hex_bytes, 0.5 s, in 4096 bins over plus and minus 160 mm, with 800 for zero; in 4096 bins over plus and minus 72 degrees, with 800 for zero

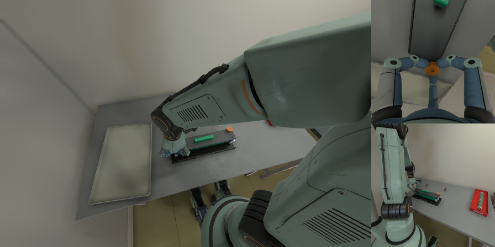R -44 510 202, 0 100 0, 2 0 -100, 19, tips 0 -18 131, 16 7 131, -15 9 131. Base. Head -14 56. Camera 591, 0 83 56, 100 0 0

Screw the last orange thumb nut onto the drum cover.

8028048027FB7FFE77F7B8008048087F680B7F98017F67FA800800800800800
